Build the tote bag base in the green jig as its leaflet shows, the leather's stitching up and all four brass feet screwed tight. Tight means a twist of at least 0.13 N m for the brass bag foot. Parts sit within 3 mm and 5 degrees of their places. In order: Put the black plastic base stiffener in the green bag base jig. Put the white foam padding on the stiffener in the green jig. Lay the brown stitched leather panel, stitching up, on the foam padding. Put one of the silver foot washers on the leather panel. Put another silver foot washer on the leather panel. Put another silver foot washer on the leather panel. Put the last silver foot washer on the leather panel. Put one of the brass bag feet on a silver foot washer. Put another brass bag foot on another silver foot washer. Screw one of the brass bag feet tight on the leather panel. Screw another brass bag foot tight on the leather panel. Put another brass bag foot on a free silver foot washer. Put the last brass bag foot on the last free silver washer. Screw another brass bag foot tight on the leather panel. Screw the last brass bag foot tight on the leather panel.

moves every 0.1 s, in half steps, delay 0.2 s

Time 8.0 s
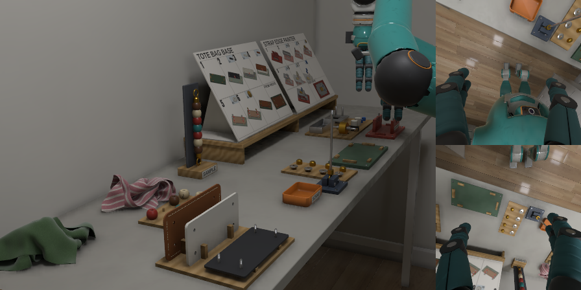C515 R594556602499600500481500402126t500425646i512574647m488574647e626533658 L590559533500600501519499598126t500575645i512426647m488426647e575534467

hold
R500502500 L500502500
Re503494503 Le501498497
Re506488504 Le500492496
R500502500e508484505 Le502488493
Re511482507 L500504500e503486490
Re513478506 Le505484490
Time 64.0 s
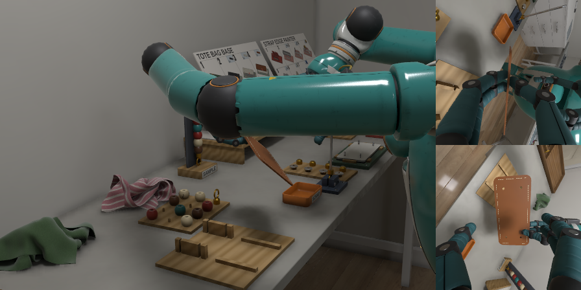C515 R536560510440579485424438481112t500435645i512564647m488564647e587529590 L512568522574565516564424511000t500508645i512493646m488492646e501541445

L501500504499496496500
hold
hold
hold
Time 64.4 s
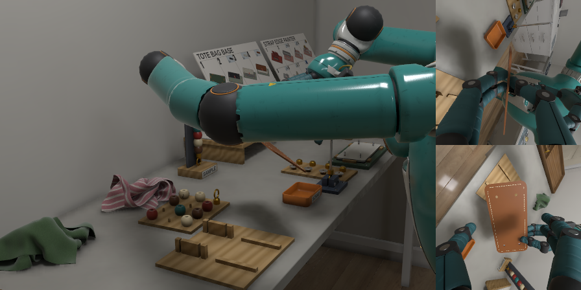C515 R536560510440579485424438481112t500435645i512564647m488564647e587529590 L513568524577560520558420515000t500508645i512493646m488492646e502542446

R491508505501498502500
R481518512504498502500
R473528518507498502500
R468532521507498502500
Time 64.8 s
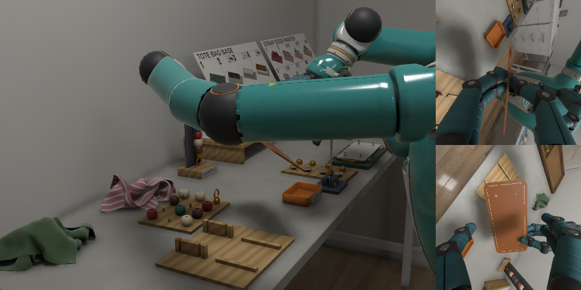C515 R534562512440578486424438479112t500435645i512564647m488564647e587530591 L513568524577560520558420515000t500508645i512493646m488492646e502542445

R469530516507500502500
R474526510506500500500
R479524503
R482522497
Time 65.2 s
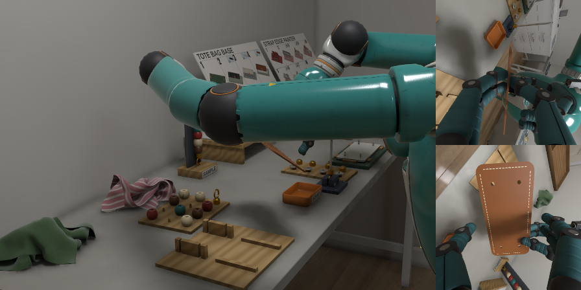C515 R528568515439579489425439475112t500435645i512564647m488564647e587534591 L513568524577560520558420515000t500508645i512493646m488492646e502542445

R485520498
R487518498
R493510498
hold
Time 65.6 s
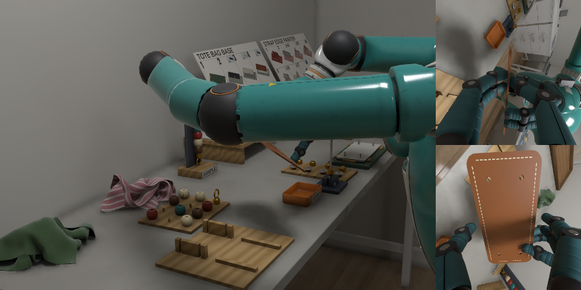C515 R525573515439579489425439475112t500435645i512564647m488564647e586537590 L513568524577560520558420515000t500508645i512493646m488492646e502542445

hold
Rt500507500i500496499m500496499
hold
Ri500496500m500496500
Ri500495500m500494500
Ri500494500m500494500
Rt500502500i500495500m500495500
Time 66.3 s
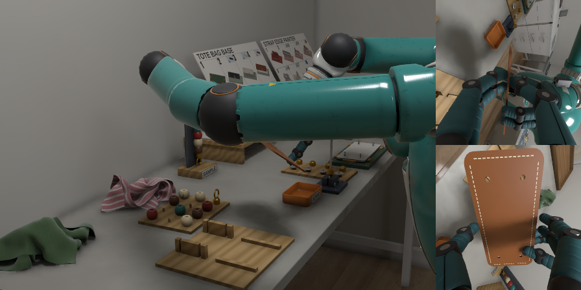C515 R524573515439579489425439475100t500441645i512558647m488558647e586537590 L513568524577560520558420515000t500508645i512493646m488492646e502542445

Rt500503500i500495500m500494500
Rt500499500i500494500m500494500
Rt500501501i500498501m500498501
Rt500506501i500497501m500497501
Rt500507501
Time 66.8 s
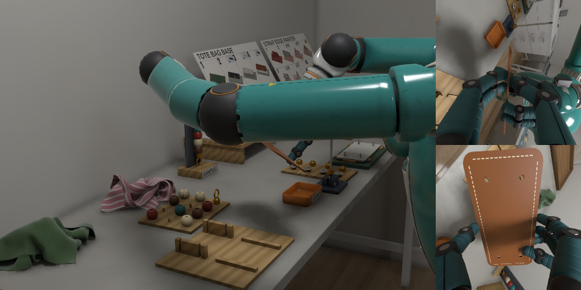C515 R524573515439579489425439475095t500441645i512553646m488553646e586537590 L513568524577560520558420515000t500508645i512493646m488492646e502542445

Rt500507500i500495500m500495500
Rm500494500
Ri500494500 Lt500494498i500504499m500505498
Lt500499500i500501500m500501500
L499498498t500501500i500499500m500498500
L496496498t500503500i500497500m500497500
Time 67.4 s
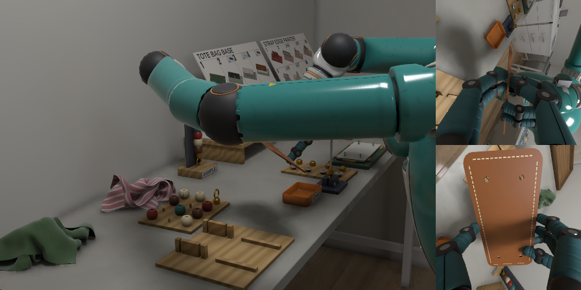C515 R524573515439579489425439475093t500443645i512553647m488553647e586537590 L513568524577560520558420515000t500508645i512492646m488492646e502542445

Lt500504499i500496499m500496499
L497498500t500508500i500492500m500493500
L494496500t500509500i500491500m500491500
L489490496
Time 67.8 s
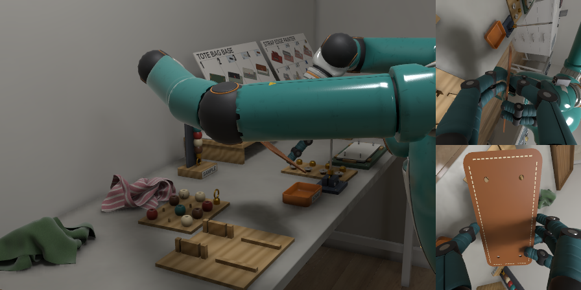C515 R524573515439579489425439475093t500443645i512553647m488553647e586537590 L512567523577560520558420515006t500512645i512489646m488488646e502542446

R504496507 L478482493t500504500
R510488518499504498500e515484514 L465474488i500498500
R523476538498508494500 L463470485497494503500
R539460562498512489500 L470472478489484509500
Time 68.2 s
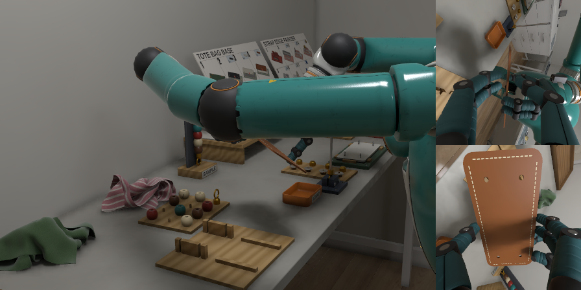C515 R525572516439579489425439475093t500443645i512553647m488553647e587536591 L508565522577560520558420515022t500520645i512481646m488481646e502539447

R553450581497516484500 L479478470477466520500
R559444592497520484500 L487480467467450529500
R560448596497520484500 L491482463461440534500
R562452597497520481500 L493482461457436535500
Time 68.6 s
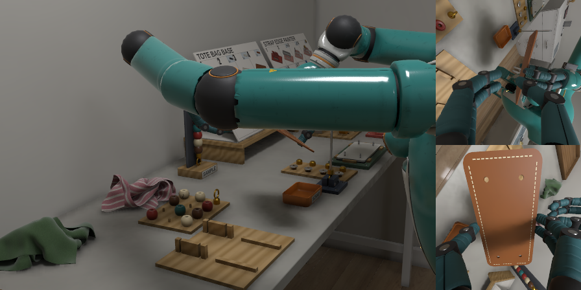C515 R534563530445583493418445485093t500442645i512553647m488553647e602528600 L502559517566570525561429535023t500521645i512481646m488480646e499532436

R563460602497520481500 L493482461457434535500
R564468606497520481500e612468524 L491484460458434534500e512430465
R565478608496522480500e611470514 L493484461458436534500
R567484606496524480500 L492484464460438533500
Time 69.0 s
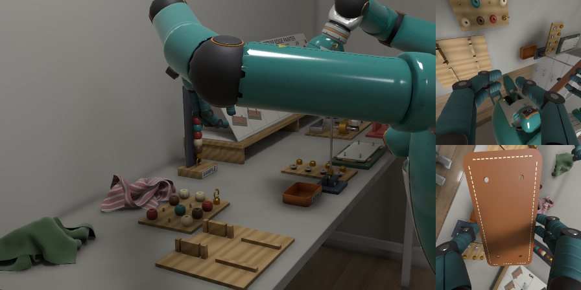C515 R549554552455590498410455499093t500442645i512553647m488553647e625520607 L499556509531592523548464580023t500521645i512481646m488480646e501518424

R567490606496524480500 L491488471467448529500
R565494608496524480500 L493490480476464521500
R564502606496524480500 L498494489485480510500t500499500
R565508608497524479500 Lt500495498i500503499m500503499
